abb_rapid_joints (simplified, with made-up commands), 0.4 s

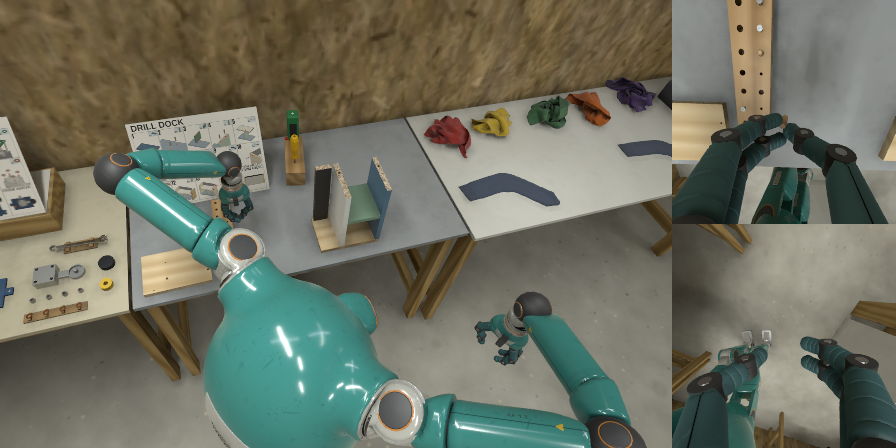R joints 120 86 -117 122 -74 67 -41, 369 -302 194, 0 1 -100, 0 -100 -1, 36, tips 0 -27 145, 12 26 147, -12 26 146. L joints 87 129 -108 127 -85 62 -19, 204 507 122, 0 -1 -100, 86 -50 0, 0, tips 0 8 146, 12 -10 147, -12 -4 146. Torso joints 487. Base. Camera -230 -227 1235, 46 36 -81, 69 -73 7
T_ROB_R: MoveAbsJ [119.6,86.4,-117.3,121.6,-74.3,67.5,-40.9], v10, fine, tool0;
T_ROB_R: g_MoveTo 36.0;
T_ROB_R: Set_thumb [0.0,-27.1,145.3];
T_ROB_R: Set_index [11.5,25.9,146.6];
T_ROB_R: Set_middle [-11.5,26.3,146.4];
T_ROB_L: MoveAbsJ [87.0,128.9,-108.3,127.2,-85.4,61.8,-18.7], v10, fine, tool0;
T_ROB_L: g_MoveTo 0.0;
T_ROB_L: Set_thumb [0.0,7.7,145.6];
T_ROB_L: Set_index [11.5,-9.7,147.3];
T_ROB_L: Set_middle [-11.5,-4.0,145.6];
Set_torso [487.0];
Set_base [0.0,0.0,0.0];

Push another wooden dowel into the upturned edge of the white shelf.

T_ROB_R: MoveAbsJ [119.6,86.4,-117.3,121.5,-74.3,67.4,-40.9], v10, fine, tool0;
T_ROB_R: Set_thumb [0.0,-26.6,145.3];
T_ROB_R: Set_index [11.5,25.8,146.7];
T_ROB_R: Set_middle [-11.5,26.5,146.5];
T_ROB_L: MoveAbsJ [91.9,121.7,-95.9,130.4,-79.8,74.0,-3.6], v300, fine, tool0;
T_ROB_L: Set_thumb [0.0,4.7,144.6];
T_ROB_L: Set_index [11.5,-2.7,144.3];
T_ROB_L: Set_middle [-11.5,-3.5,145.5];
